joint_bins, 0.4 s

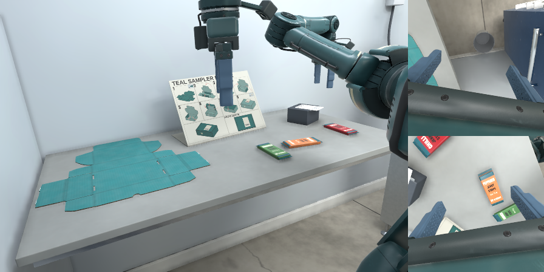R joints 121 27 65 108 61 90 40, 58 -590 236, 0 0 -100, 0 100 0, 110. L joints 131 2 -111 59 134 -97 52, 481 -4 331, 0 0 -100, 0 100 0, 110. Torso joints 364. Base. Camera 511 490 421, 2 -94 -33, -100 0 -7

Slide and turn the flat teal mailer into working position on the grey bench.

128 128 129 128 128 128 129 255 128 127 128 127 128 128 128 255 128 143 119 115
